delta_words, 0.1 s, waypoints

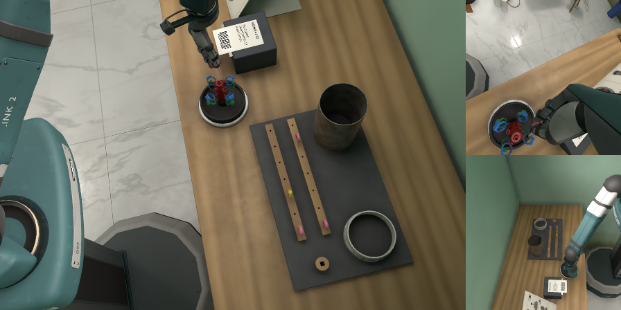R -107 808 540, 31 81 -49, -37 58 73, 0, tips 15 42 124, 24 51 125, 6 54 125. Base. Camera 945, -8 93 36, 100 8 0

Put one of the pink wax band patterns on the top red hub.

R left 11 down 2 near 1 tipnear 2 ccw 4 tipleft 1 open 1t501506498i499496499m500497498 B500500500
